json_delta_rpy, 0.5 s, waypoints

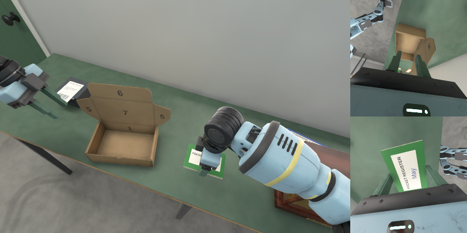R 353 -332 974, 0 0 -100, -96 27 0, 85. L 447 129 1091, -5 -45 -89, 100 -7 -1, 38. Base. Camera 138 -201 1500, 59 -4 -80, 2 -100 6

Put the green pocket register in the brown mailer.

{"right": {"position": {"x": 68.8, "y": 195.6, "z": -11.0}, "rotation": {"roll": 0.5, "pitch": -0.6, "yaw": 11.8}, "grip": 0.73}, "left": {"position": {"x": 0.0, "y": 0.2, "z": -0.2}}}
